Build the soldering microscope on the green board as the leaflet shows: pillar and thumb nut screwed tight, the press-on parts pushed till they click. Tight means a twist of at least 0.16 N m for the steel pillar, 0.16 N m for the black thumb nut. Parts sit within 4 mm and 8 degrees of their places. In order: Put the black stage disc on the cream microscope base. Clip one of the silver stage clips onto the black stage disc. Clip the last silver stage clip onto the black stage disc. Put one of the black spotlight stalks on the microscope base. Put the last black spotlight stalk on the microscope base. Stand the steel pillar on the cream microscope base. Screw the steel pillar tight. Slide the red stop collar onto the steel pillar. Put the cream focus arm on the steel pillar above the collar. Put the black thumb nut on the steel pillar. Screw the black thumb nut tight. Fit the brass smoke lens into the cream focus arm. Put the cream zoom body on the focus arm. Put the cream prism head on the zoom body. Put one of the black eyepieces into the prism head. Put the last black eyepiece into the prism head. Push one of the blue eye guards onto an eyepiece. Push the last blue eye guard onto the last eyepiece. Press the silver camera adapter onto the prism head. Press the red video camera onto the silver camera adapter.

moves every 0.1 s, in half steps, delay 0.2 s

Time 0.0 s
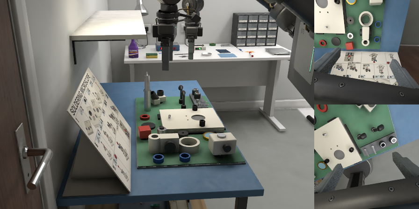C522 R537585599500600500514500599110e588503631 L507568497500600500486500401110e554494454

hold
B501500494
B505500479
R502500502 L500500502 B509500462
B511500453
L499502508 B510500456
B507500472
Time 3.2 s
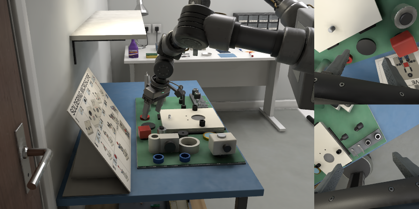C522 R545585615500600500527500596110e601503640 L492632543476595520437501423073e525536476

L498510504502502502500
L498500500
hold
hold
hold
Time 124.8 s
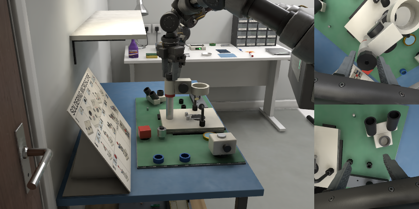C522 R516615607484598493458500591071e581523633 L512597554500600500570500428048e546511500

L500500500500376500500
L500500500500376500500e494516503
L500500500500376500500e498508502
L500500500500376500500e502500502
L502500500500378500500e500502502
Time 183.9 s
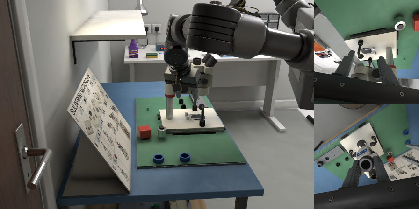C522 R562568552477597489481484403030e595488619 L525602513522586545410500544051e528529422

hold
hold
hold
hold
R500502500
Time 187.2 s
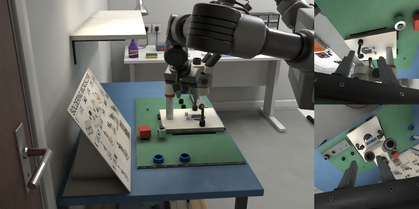C522 R558564569483598488479485403042e603491631 L525602513522586545410500544051e528529422

R482578584500506484500
R480582582500506484500e489550529
R480582580500508484500e485548522
R479582578500508482500e480548516
R479584578500508482500e475550511
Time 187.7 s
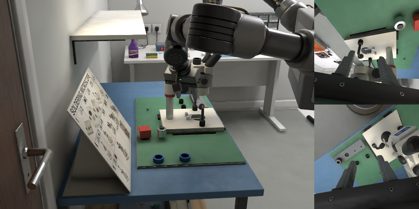C522 R554583591497599487472487405047e601505642 L525602513522586545410500544051e528529422

R477586578500508484500
R477588576500506484500
R479588576500506484500
R479586574502506482500
R479584572502508482500
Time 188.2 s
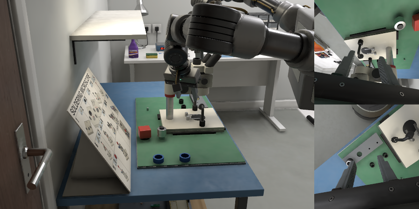C522 R548603610511598486464491407047e595518645 L525602513522586545410500544051e528529422

R482580564502508484500
R485572557502508484500
R493560541502506486500
R499546522501504488500
R503530508501502492500
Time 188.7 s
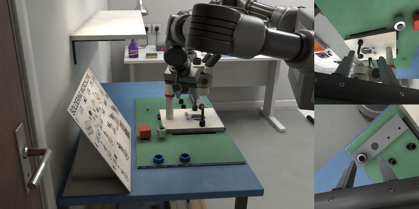C522 R544623627525596485458497409047e584531640 L525602513522586545410500544051e528529422

R502514500
hold
hold
hold
R506518497
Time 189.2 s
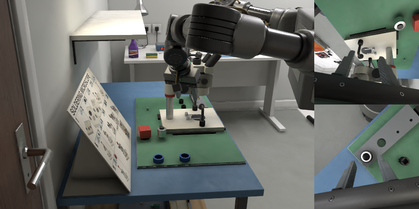C522 R544630630531594485456500410047e579537637 L525602513522586545410500544051e528529422

R513538493
R517546494
R513538495
R506522497
R504512496
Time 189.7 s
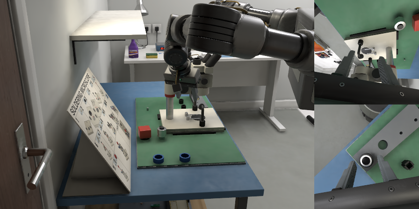C522 R546636629531594485456500410047e580540638 L525602513522586545410500544051e528529422

hold
hold
hold
R500498500500500500473
R500498500
hold
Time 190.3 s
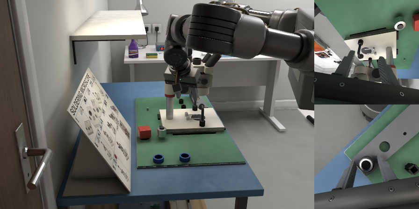C522 R547639629531594485456500410047e580542639 L525602513522586545410500544051e528529422

hold
hold
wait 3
R500466500e506470501
R500430498500500502500
R504402486501498508500
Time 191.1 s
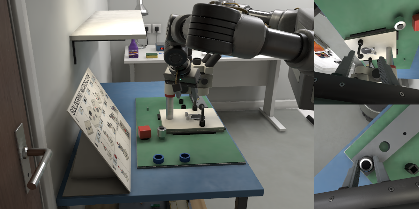C522 R547639629531594485456500410030e580542639 L525602513522586545410500544051e528529422

R511398471500494514500
R517400456500492518500
R520406446498492520500
R522410436498492520500
R522412432498492518500e548446516
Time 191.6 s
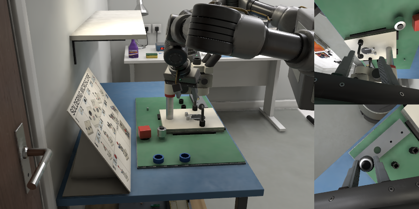C522 R549618624523596486459497409030e589527644 L525602513522586545410500544051e528529422

R525416428500492518500e541448507
R523418426500492518500e538450502
R523422424500492518500e530456498
R521420422500492518500e525454491
R522424420500492518500e520452484
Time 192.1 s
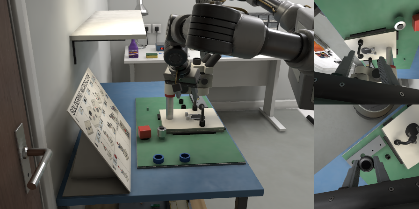C522 R554598608507599487466490406030e601514648 L525602513522586545410500544051e528530422

R520426418500492518500e515450478
R518428414500492518500e509448471
R517430409502492520500
R513436409502492520500
R509444410502492518500
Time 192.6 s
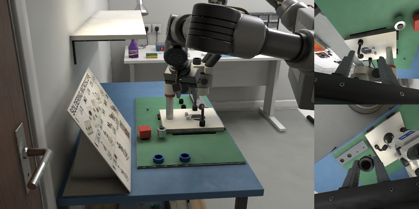C522 R559579589492599488474486404030e606502643 L525602513522586545410500544051e528529422

R500458417502492518500
R490476428502492518500
R483498454500494514500
R481512476501496510500e480496480
R487514494e489500491
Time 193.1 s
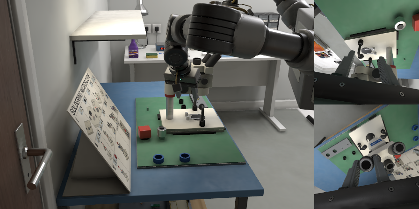C522 R560567568477597489483485403030e603492632 L525602513522586545410500544051e528529422

R494508499
hold
hold
hold
R500502500
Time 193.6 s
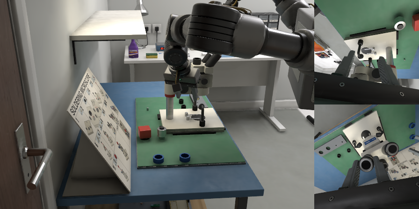C522 R558569565473596489485485402030e600491629 L525602513522586545410500544051e528529422

R498504500
R496508500
R494510499
R490514499
R486518498500500502500
R486520498
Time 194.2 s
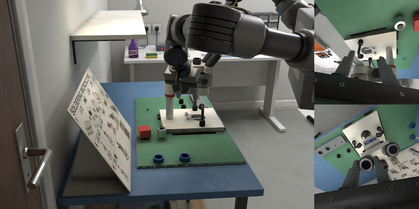C522 R557571565473596489485485402030e599492628 L525602513522586545410500544051e528529422

R488516501
R494508499
R498502500
hold
R500500500
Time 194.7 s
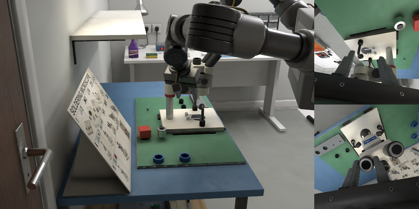C522 R554575565472595489485485402030e596495628 L525602513522586545410500544051e528529422

hold
R500500500500500500512
hold
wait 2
R506480503 L495506491
R517442506 L484518478
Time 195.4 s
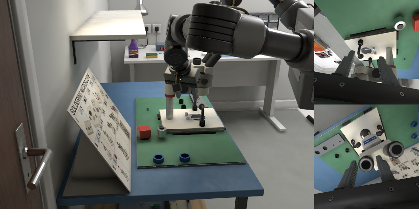C522 R554575565472595489485485402042e596495628 L525602513522586545410500544051e528529422

R523418525 L471532458
R522418553e578474537 L458544443
R510446582e576498555 L450554432
R500476605e565520564 L446560427
R489504613e549538566 L444562427
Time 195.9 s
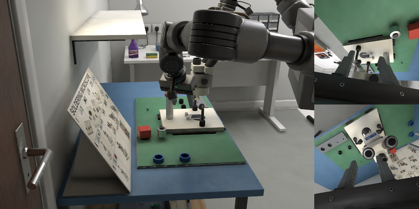C522 R557562569472595489486485402042e606490632 L520607506522586545410500544051e529533418

R485520613e548534558 L444562429
R483532611e545530548 L446564427
R483536607e539534543 L448564427
R485536597e528540539 L453562436
R484534587e518538532 L460558449
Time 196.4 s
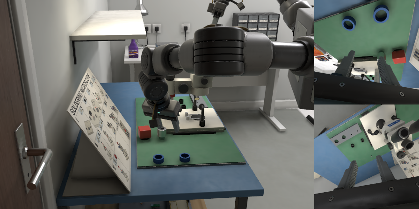C522 R555562595472595489485484402042e620496646 L507622489523586545410500544051e530540411

R486528569 L471548468
R490520551 L488540484
R496512530 L496526498
R498506514 L502514500
R500502504
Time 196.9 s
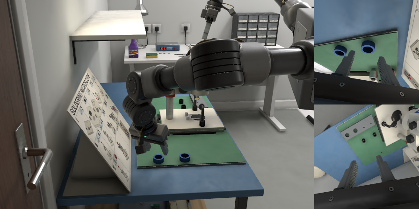C522 R552569615472595489485484402042e624505654 L499635478523586545410500544051e529547411

hold
hold
L501512508
L504528517
L508534519
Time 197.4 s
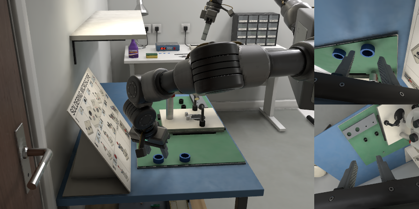C522 R552570617472595489485485402042e625506655 L499637478522586545410500544051e529548411

L506530515
L505516511
L504508504
hold
hold
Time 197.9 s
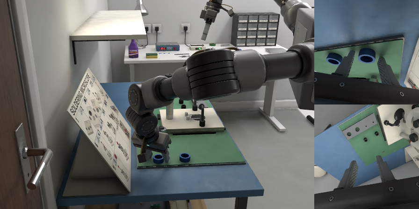C522 R552570617472595489485485402042e625506655 L500643482523586545410500544051e528552414

L500500500498500500472
hold
hold
hold
hold
hold
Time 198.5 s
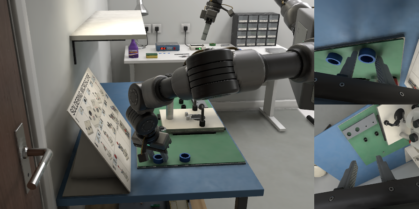C522 R552570617472595489485485402042e625506655 L500644482523587544410501544035e528552414

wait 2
L500488498
L500474500500500502500
L507448513501500506500e508464487
L517428528501500510500
L529414544501500512500
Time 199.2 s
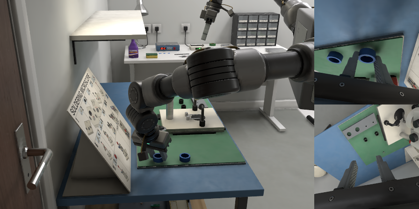C522 R552570617472595489485485402042e625506655 L500642482522587544410500544034e528551414

L536410555498500514500
L541412559498500514500
L543412563500500514500
L545414564501500512500e502446518
L545416564501502512500e501440526
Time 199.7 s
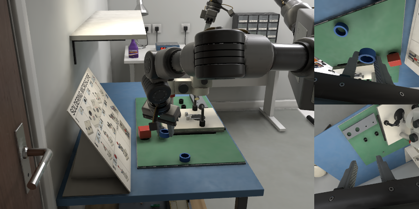C522 R552570616472595489485485402042e625506654 L506622492513589544411491544034e530540411

L545414564498502514500
L547418564498500514500
L547416566500500514500
L547420564501500512500
L549420564499500512500
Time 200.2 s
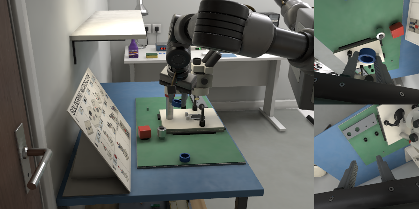C522 R552570617472595489485485402042e625506655 L517602507502590544412481544034e531526418

L551420566498500514500
L552422569498500514500e518422571
L552424569500502514500e526422574
L554428569500502514500
L556432571500500514500
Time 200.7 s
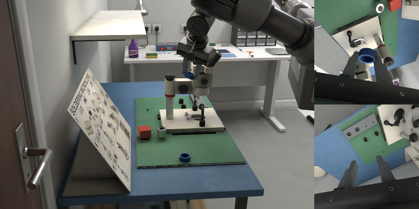C522 R552570617472595489485485402042e625506655 L529582523492590543415471544034e533510432

L560436575498500514500
L561440580498500514500
L563450582498500514500
L565460584500500514500e561446600
L564478586500500514500
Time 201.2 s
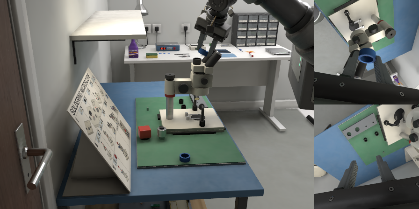C522 R552570616472595489485485402042e625505655 L543566541481589542419462545034e541493453

L563492584500500514500
L552514575498500514500
L537526561498500514500
L516534538
L498530518501500506500
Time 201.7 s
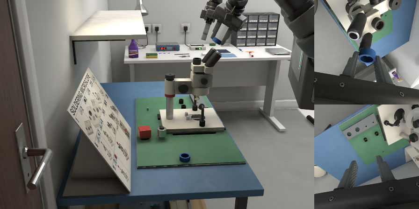C522 R552570617472595489485485402042e625505655 L558561561471586541424453545034e555484478

L492520503
hold
hold
L500500500
hold
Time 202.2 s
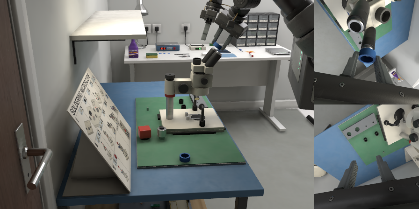C522 R551570616472595489485485402042e625505655 L559567566467585541427449545034e558486487

L498502500
L498504500
L496508500
L496510500
L494510499
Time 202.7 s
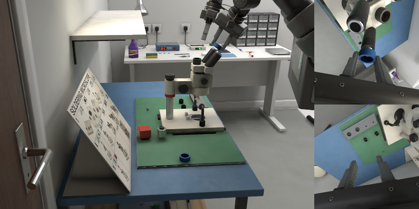C522 R552570617472595489485485402042e625505655 L559568566467585541427449545034e557486487

L494510499
L494508497
L496504500
hold
hold
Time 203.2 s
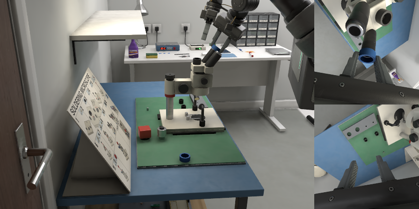C522 R552570617472595489485485402042e625505655 L558570566467585541427449545034e556488487

hold
L494508499
L492512499
L490514499
L488516499
L488518499
hold
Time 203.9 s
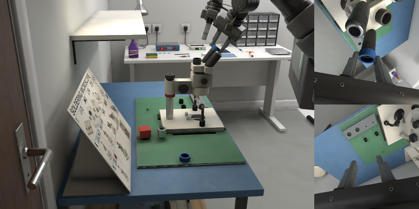C522 R552570616472595489485485402042e625505655 L558570567466584542427448545034e555488487

L490516499
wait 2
L494508497e508496503
L500502498e510492501
L502496498
L504494498
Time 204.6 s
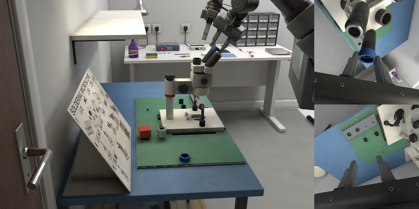C522 R552570617472595489485485402042e625506655 L557570566466584542427449545034e556488487

hold
L504496498
hold
hold
hold
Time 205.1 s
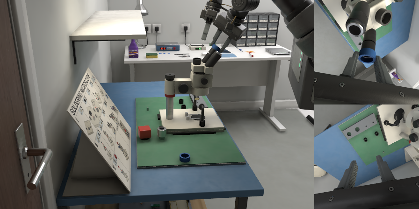C522 R552570617472595489485485402042e625506655 L558569566466585541427449545034e557487487

L498502500
L496506500
hold
L498504500500500500512
hold
hold
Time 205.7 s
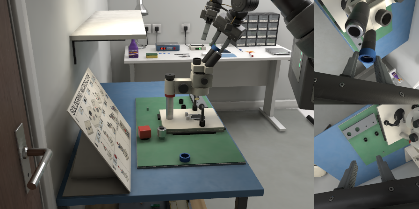C522 R552570617472595489485485402042e625505655 L557570566467585541427449545034e556487487

hold
L500496498
L507478489
L515460474
L513456443498500496500
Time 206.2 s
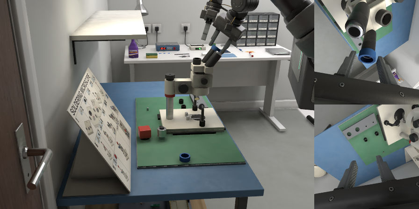C522 R552570617472595489485485402042e625506655 L558570566467585541427449545046e556487487

L504470416497500490500
L484498395498498486500
L472526392498498484500e448518395
L464548397498498484500
L463558405496500485505
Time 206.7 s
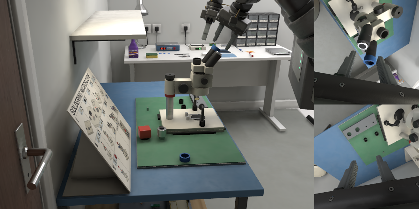C522 R552570617472595489485485402042e625506655 L558564549472587540423454545046e553483471

L460568411496500485500
L457572416496500485500
L457576420498498486500
L455580422498498486500e459574417
L457582424496498485500
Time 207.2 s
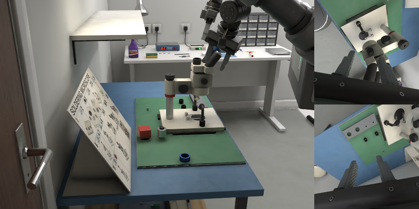C522 R552570617472595489485485402042e625505655 L548579527483591538418465546051e539496449

L456582426496498485500
L458582429496500485500
L456582430498500486500
L456584430498498486500
L456582430497498488500
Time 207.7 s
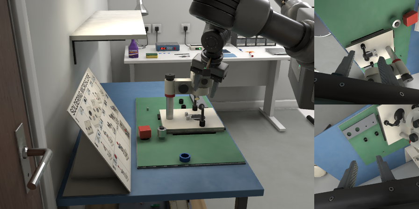C522 R552570617472595489485485402042e625505655 L538599509494593536414477546051e531515429

L456584428495498487500e505566438
L458582431496498485500e508556447
L460580433496498485500
L460580433496498485500
L467574440497498488500
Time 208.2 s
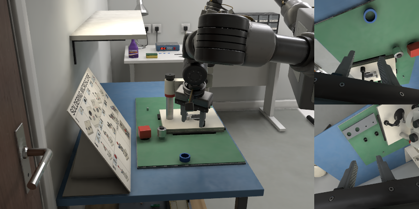C522 R552570617472595489485485402042e625506655 L527619492505594533411489545051e531533412

L476566451497498488500
L487552472497500492500
L495540489497500494500
L500522500
hold
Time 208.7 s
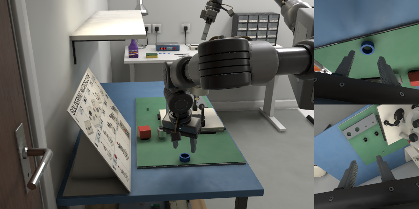C522 R552570616472595489485485402042e625505655 L521635481514594531411499545051e532544406

hold
hold
L500500500
L500502502
L501516506
L503530510
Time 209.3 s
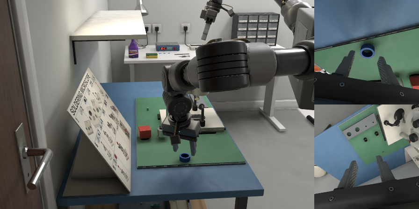C522 R552570616472595489485485402042e625505655 L521637481515594530410500545051e531546407

L505536513
L505530511e492514513
L503518506e495506507
Le498498504
hold
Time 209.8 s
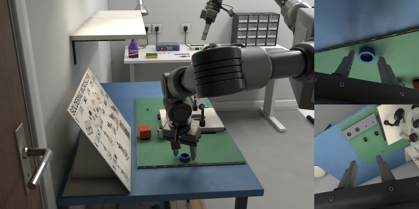C522 R552570617472595489485485402042e625505655 L522643483516594530411500545051e530549410

hold
L500500500
L500500500500500500473
hold
hold
hold
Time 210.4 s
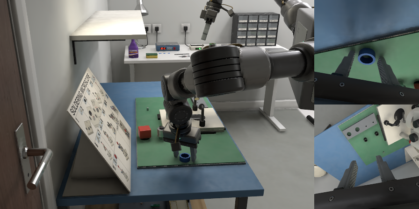C522 R552570617472595489485485402042e625506655 L522644483515594530410500545051e530549411

hold
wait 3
L500488500
L502474502
L508446515
L521424529
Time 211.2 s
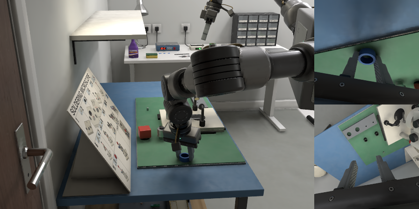C522 R552570617472595489485485402042e625506655 L522644483515594530410500545034e530549411

L533406546
L542402555500500504500
L545404562499500510500e494432536
L547406562500500516500e496426548
L549408562500500520500e499420560
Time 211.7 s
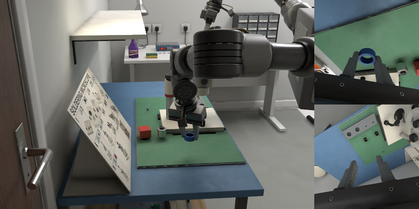C522 R552570616472595489485485402042e625506655 L527626491514594530410499544034e529539413

L549408562499500522500e502416567
L549410562499500522500e509410578
R500498500 L549410564500500520500
L553412567498500520500
L553412567498500520500
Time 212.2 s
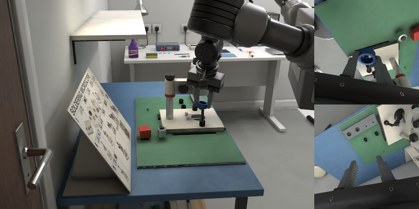C522 R552570617472595489485485402042e625505655 L539603506498595530412484544034e530519427

L552414569497502522500
L550416570499502522500
L550418574499500522500e575404597
L549422578499500522500
L546428584497500522500
